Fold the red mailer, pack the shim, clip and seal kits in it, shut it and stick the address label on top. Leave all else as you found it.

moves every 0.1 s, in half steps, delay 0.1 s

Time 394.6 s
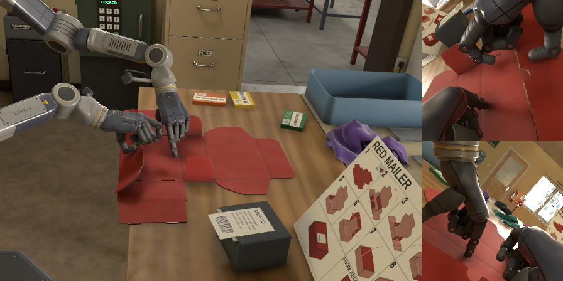C529 R472656516547588504588453508027t515519606i516578607m506544574r490540566l478539560e376633450 L484664538501600501456500590072t515512623i514393623m506456574r490460566l479461560e404610589

Rt503494501
Rt503494502 Li504505502
Rt503494502 Li504505502
Rt503494501
Rt503494501 Li504505502
Rt503493501
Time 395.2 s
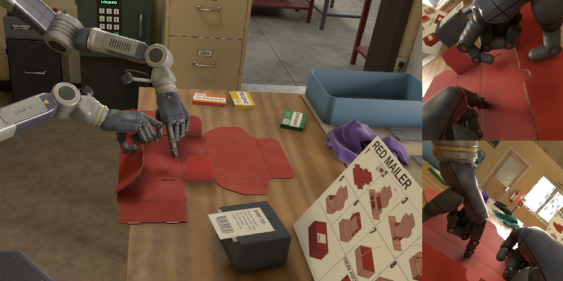C529 R473655516547588504588453508029t515517607i516578607m506544574r490540566l478539560e377633450 L484664538501600501456500590072t515512623i515393623m506456574r490460566l479461560e404610589

Li504506502
Rt503493501 Li504506503
Rt503493501
hold
Rt503493501 Lt502492503i504507503
Rt503491502i499502502
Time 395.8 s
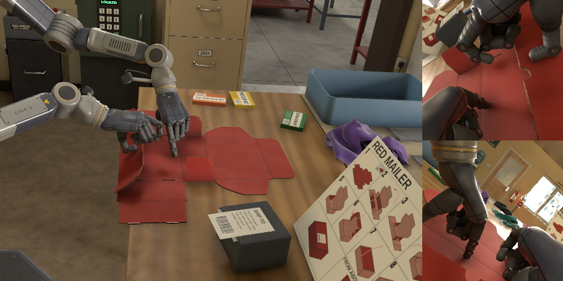C529 R473655516547588504588453508029t516516607i516578607m506544574r490540566l478539560e377633450 L484664537501600500456500590072t515512623i516394623m506456574r490460566l479461560e404610589

R506498500500500503500t503483510i499510514
R507462498t503474515i499516517 Li503506502
R508432500500500503500t499470510i500521512
R504418498500500503500t500478502e551484490 Lt500491503
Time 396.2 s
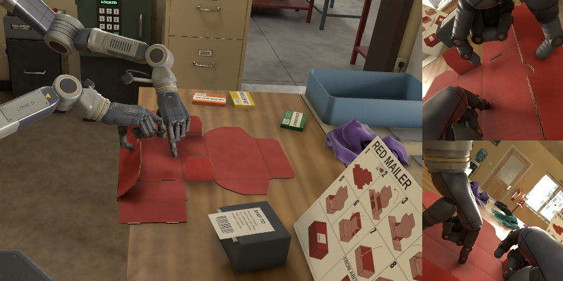C529 R473649515545589504589455509058t518496620i515593623m506544574r490540566l478539560e379633450 L485664537501600500456501590072t516513622i516395624m506456574r490460566l479461560e404610589

R485426483499500507500t502491499i501509499
R467446463499500513500t504501501 Lt500490502i502504501
R451474445498500517500t500505502 Lt500490502
R440496432496498518500t498506503 Lt501490502i501503501
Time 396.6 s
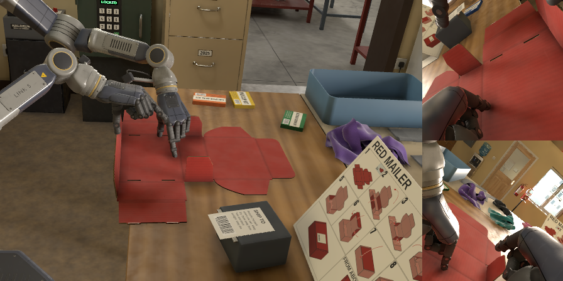C529 R469635510538592504592462509077t520482620i515603625m506544574r490540566l478539560e384631448 L485664537501600499457501590073t516514622i516396624m506456574r490460566l479461560e404610589

R436508428498498520500t497505502 Lt500489502
R438510429499498518500 Lt499489502i501503501
R438510429498498520500t498502500 Li501503501
R436510428498498520500t498500500 Lt499490502
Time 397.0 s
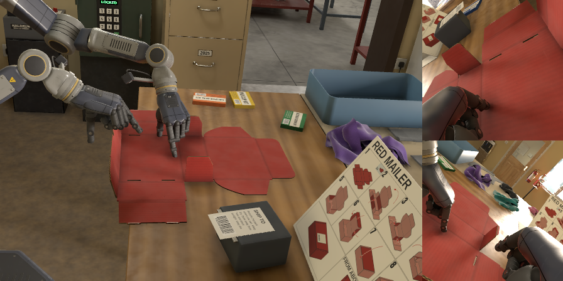C529 R454637494525597503596475511071t517488623i515603625m506544574r490540566l478539560e362635455 L485664538501600500457500590072t516512623i516395624m506456574r490460566l479461560e404610589

R436512428498498520500 Lt499491503
R438512429496500521500
R445524436495500520500
R455542446498498517500
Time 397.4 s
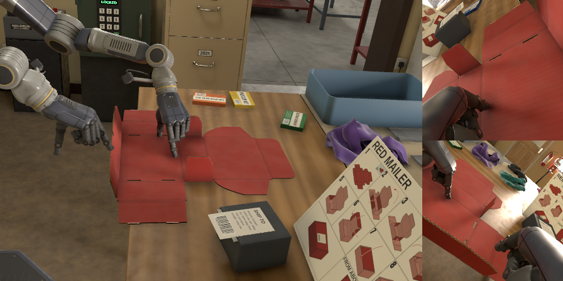C529 R440639479511599502599489512071t515487623i515603625m506544574r490540566l478539560e345632473 L485664537501600500457500590072t515513623i515395624m506456574r490460566l479461560e404610589

R474562467497498514500 Lt499489503
R491578486497500511500e478482532
R500578497499500507500e481484526 Li502502501
R500566500e485488519
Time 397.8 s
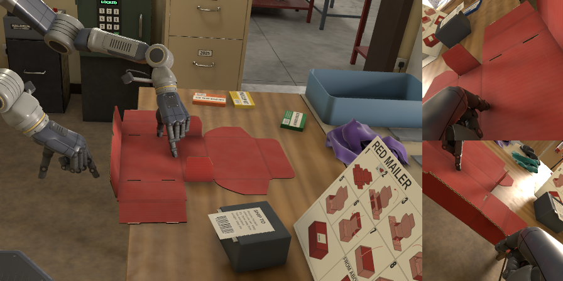C529 R435653473501600501599499513071t515487623i515603625m506544574r490540566l478539560e339628482 L485664537501600500457501590072t515513623i515395624m506456574r490460566l479461560e404610589

R500540503499500501500e490494510
R501516501
hold
hold
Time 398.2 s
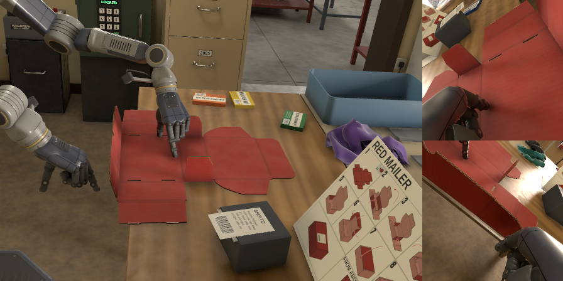C529 R435661473500600500599500513071t515488623i515603625m506544574r490540566l478539560e337627484 L485664537501600500457500590072t515513623i515395624m506456574r490460566l479461560e404610589

R500500500
hold
Lt500489503i502502501
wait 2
Li502503501
hold
Lt499489502
hold
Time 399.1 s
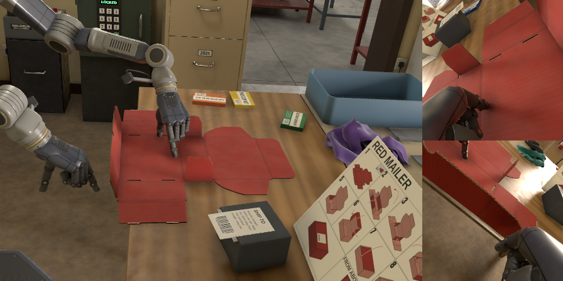C529 R435660473500600500599500513071t515488623i515603625m506544574r490540566l478539560e337627485 L485664537501600500457500590072t515512623i515395624m506456574r490460566l479461560e404610589

Lt499489502i502502500
R511502503t500513502i500493501 Li502501500
R533504509t500517500i499488501
R547506509t500515498i500489500 L493526502500502503500t500489503i502500500
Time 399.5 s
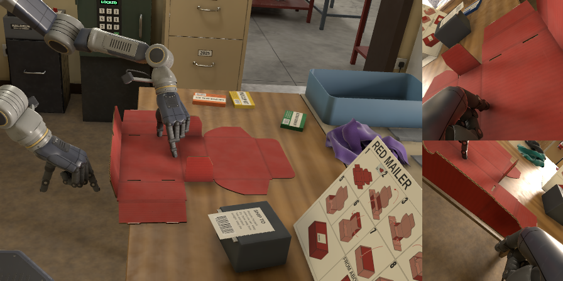C529 R436661473500600500599500513067t515490624i516601625m506544574r490540566l478539560e338627484 L485664537501600500457500590072t515513622i515395624m506456574r490460566l479461560e404610589

R544504503496500499500t500510493
R541500500493500499500t500511485i500493489 Li502499499
R544496503493500499500t501510485i501489482 Lt499488503
R545492510493500499500t501511489i501490484
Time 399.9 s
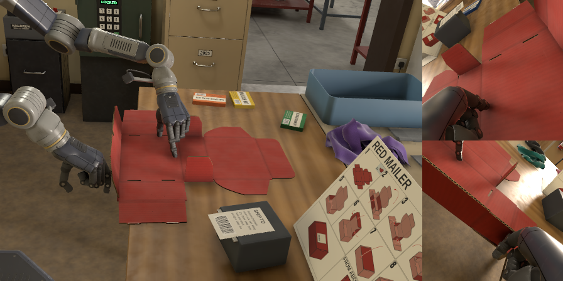C529 R445661474500600497599500513041t516510617i515587624m506544574r490540566l478539560e346632474 L485664537501600500457500590072t515513623i515394624m506456574r490460566l479461560e404610589

R546484522494500497500t501511495i501491491 Li502498499
R542478532494500497500t501511499i501490498 Li502498499
R536476537493500499500t501511500i501488500
R528480540494500500500t501506500i502488500 Lt499490502i502497498
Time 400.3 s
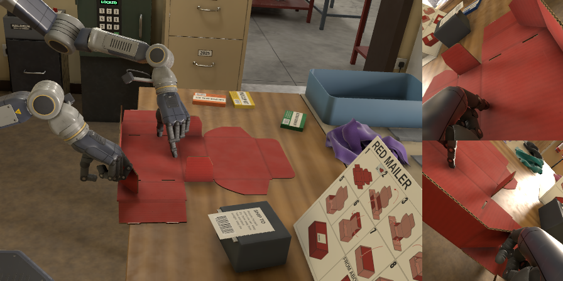C529 R455658478502600492599499513019t517524606i517572608m506544574r490540566l478539560e359635459 L485664537500600500457500590072t515512623i515394623m506456574r490460566l479461560e404609589

R519486543494500500500t500503500i501490500
R512492542494498500500t500504500i501495500e556488468
R511498538496498499500t500505500i500497500e546488478
R508500532t500499499i500497499 Li502496498
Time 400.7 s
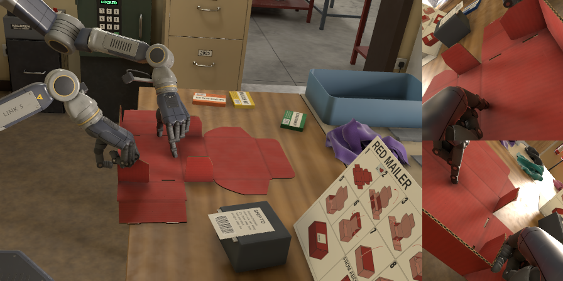C529 R459655487502599487599500513006t517531607i518559608m506544574r490540566l478539560e374633447 L485664538500600500457500590072t515512623i515393623m506456574r490460566l479461560e404609589

R505500530500500500500t501503497i502492496m500500498r500500498l501500498 Lt499491502
R502500527t501509494i503485492m500500497r500500497 Li502496498
R501502523t502514493i503485491m500500497l501500497 Li502496498
R499500521t502511495i502490495m500500497r500500497 Lt499492502i502496498
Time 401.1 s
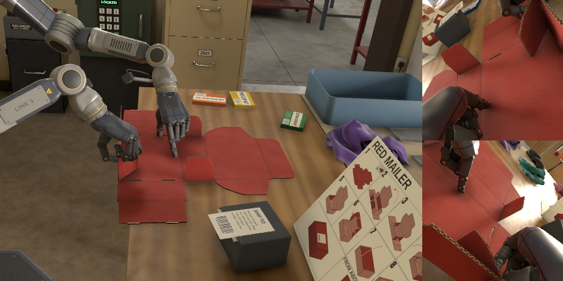C529 R460655493502599486599500513000t517533605i519554606m506544572r490540564l479539558e380632446 L485664538500600501457500590073t515512623i515393623m506456574r490460566l479461560e405609589

R499500524t503510496i501494499m500500497r500500497l500500498 Li502496498
R499500524t503506497i501497500m500500497r500500497l500500498
R498502523t502503498i500498500m500500497r500500497l500500498 Lt501492502i502495498
R495502523t502502498m500500497l500501498
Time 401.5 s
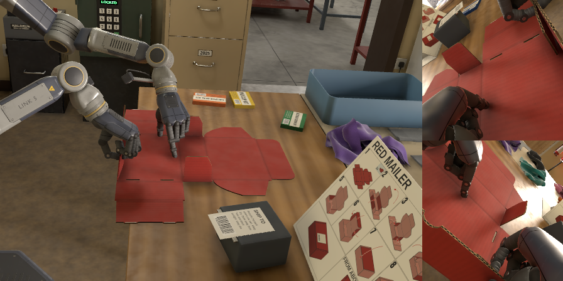C529 R460654495502599486599500513000t516535606i521552608m506544569r490540561l479540556e383631446 L484664538501600500457500590073t514513622i515394623m506456574r490460566l479461560e404609589

R493500519t502500499i499498498m500500497r500501498l500501498 Lt501492502
R493500516i500498498 Li501495497
R493500516t501499500i500499499m500500501r499501500 Lt502493501
R495502511m500500503r499501502l500500502 Li501495497
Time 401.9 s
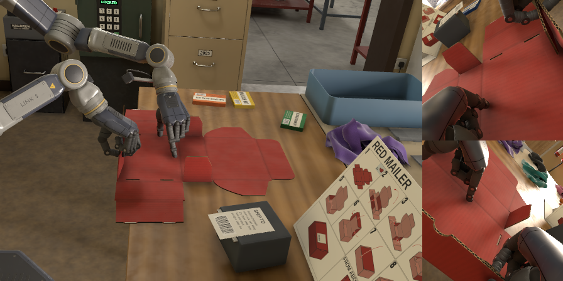C529 R459655499502599486599500513000t518534606i519553608m506544565r491541558l479541553e384631447 L485664538500600500457500590073t514513622i516393623m506456574r490460566l479461560e404609589

R495502509t500499500m500500504r500500503 Lt502494501i501495497
R496502507m500500504r500500503l501499503 Lt502495501
R496500507t500499500r500499503
R496500504i500499499m500500502l500499502 Lt502496501
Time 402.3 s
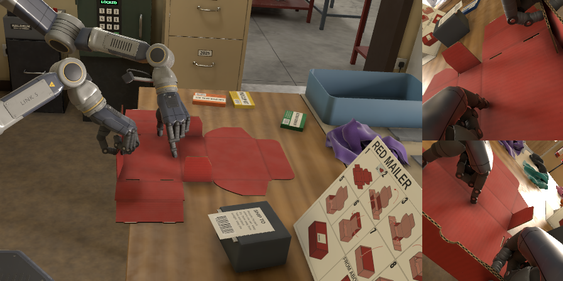C529 R458655501502599486599499513001t518533606i519554608m506544569r490541561l478540555e384631447 L484664538500600501457499590073t514512622i516392623m506456574r490460566l479461560e405609589

R496500504m500500502r500500502 Li500495497
Rl500500501 Lt502495501i500495497
R500500503m500500502l501500501 Li500495497
Rr500500501
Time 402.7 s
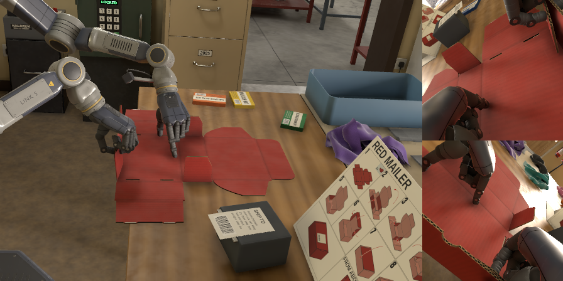C529 R457655502502599486599500513002t517532607i519554608m507544571r490541563l478539557e384631448 L485664538500600501457499590073t514513622i516393623m506456574r490460566l479461560e405609589

hold
Lt503495501
hold
Rl500500501
Rr500500501
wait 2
Ri500499500
R500498500t500499500i500501500r500500499 Li500496497
Rt500498500i500502500 Lt504495501
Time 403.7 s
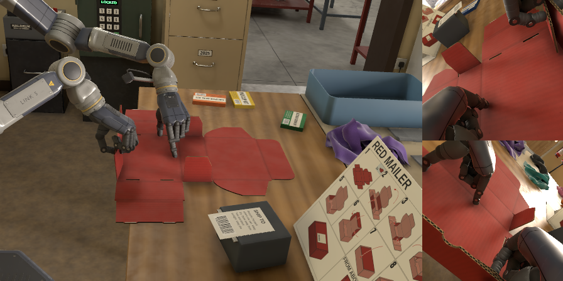C529 R457655502502599486599500513002t517532607i519554608m507544572r490541565l479539559e384631448 L485664538500600501458499591073t515513622i515392623m506456574r490460566l479461560e405609589

R501494501t500496501i500504499
R501476499t500495501i500504500
R503458497500498500500t499490500i498516499r500500501
R510460484503486500500t498482503i497525498m500500501
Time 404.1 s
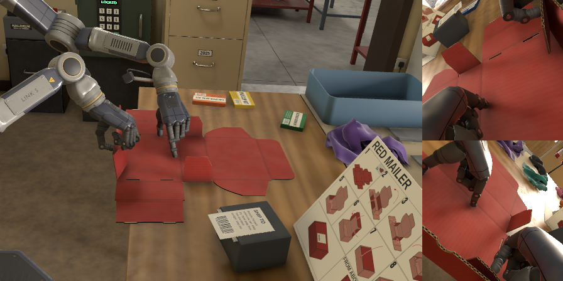C529 R457651502502599487599499514010t517526608i519559608m507544573r490541564l479539559e385630448 L485664538500600501458499591073t515513622i515392623m506456574r490460566l479461560e405609589

R519474468506474500500t497486503i497520498
R523488458507466501500t499494501i499508500r500500501e481500471
R525494457508464500500t500503497i500499501m500500501e482498469
R527498457508464500500
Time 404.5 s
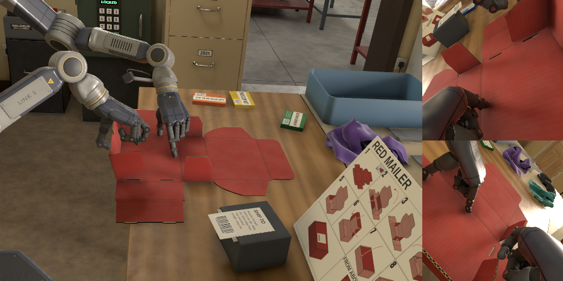C529 R462646495505600491594499533035t515512610i516580607m507544574r490540566l479539559e385630444 L485664538500600501458499591073t515513622i515392623m506456574r490460566l479461560e405609589

R527498457508466500500l500500501
R527496457507466498500 Li499496497
R526498456508464497500
R523498453511464497500
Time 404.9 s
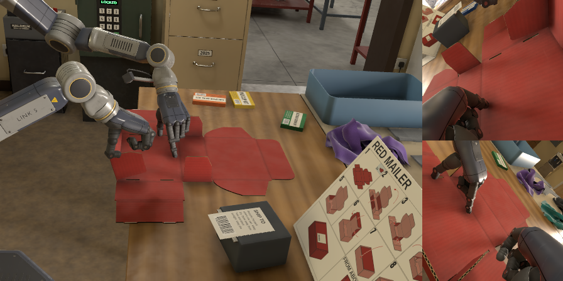C529 R467645486507600498582495557030t516516607i516578608m507544574r490541566l479539560e383628437 L485664538500600501458499591073t515513622i515392623m506456574r490460566l479461560e405609589

R520496450511466497500
R519496446514468494500
R513496440517470491500
R503496433521476487500
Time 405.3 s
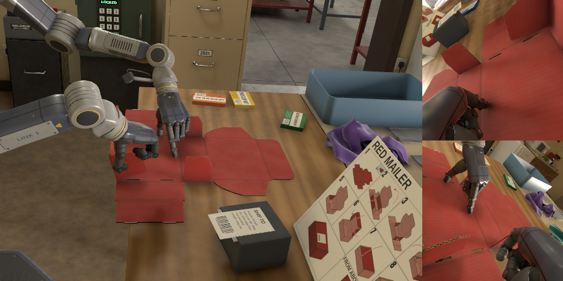C529 R472644475510599510565486575030t516516607i516578608m507544574r490541566l479539560e384625430 L485664538500600501458499591074t515513622i515393623m506456574r490460566l479461560e405609589

R493500429527480484500 Lt504495501
R487514430528484482500
R486530437526488481500 Li500496497
R489558459519488485500
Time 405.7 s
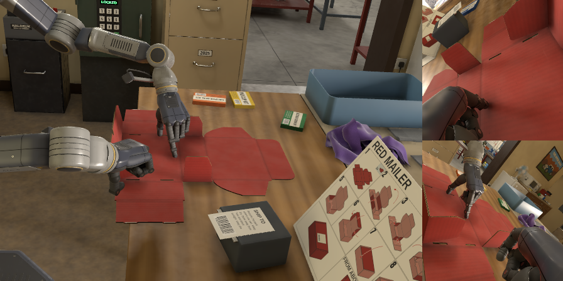C529 R471645461519593531551464578030t516516607i516578608m507544574r490541566l479539560e378627429 L484664538500600501458499591073t515513622i515393623m506456574r490460566l479461560e405609589

R497580480511488491500e497502503
R500590494507488496500e507498498
R501588499503490497500e516496498 Li501496498
R500558500501494499500
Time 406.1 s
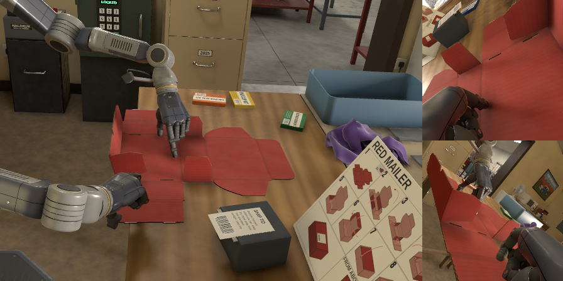C529 R470662457522588541542453578030t516516607i516578608m507544574r490541566l479539560e377627430 L485664538500600501458499591074t515513622i515393623m506456574r490460566l479461560e405609589

R500520500 Lt505495501
hold
hold
hold
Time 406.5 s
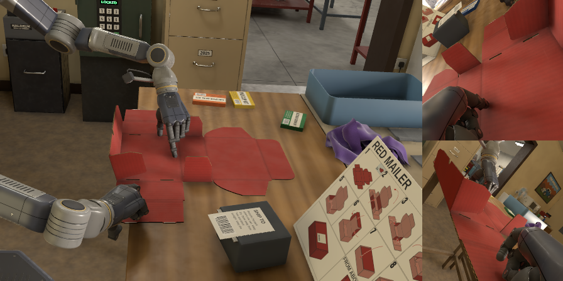C529 R470667457522588542540453578030t516516607i516578608m507544574r490541566l479539560e378627430 L485664538500600501458499591073t515513622i516393623m506456574r490460566l479461560e405609589

hold
hold
hold
Li499496497
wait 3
R500508517500502500500
R502510532500504500500
R506498537
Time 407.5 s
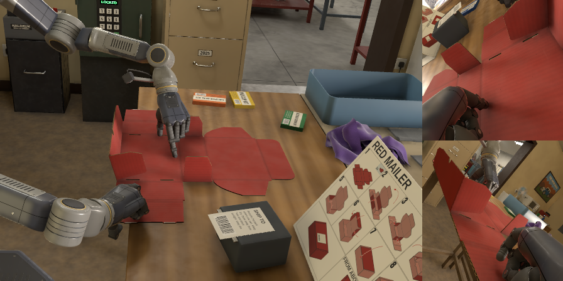C529 R470668459522588542541453578030t516516607i516578608m507544574r490541566l479539560e378628431 L485664538500600501458499591074t515513622i515393623m506456574r490460566l479461560e405609589

R511478529
R506456520
R500440514
R496428521
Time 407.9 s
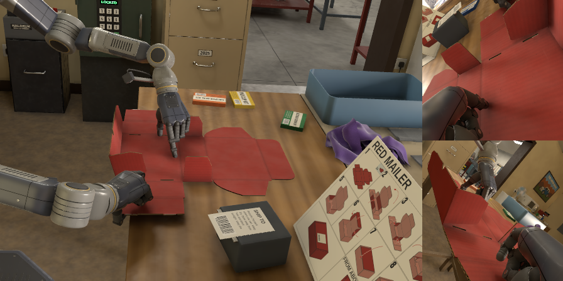C529 R471661465523588541542453578031t516515607i516578608m507544574r490541566l479539560e377628433 L485664538500600501458499591074t515513622i515393623m506456574r490460566l479461560e405609589

R496422533 Li500496497
R495424545e498498496
R494428558
R494438567t501501499
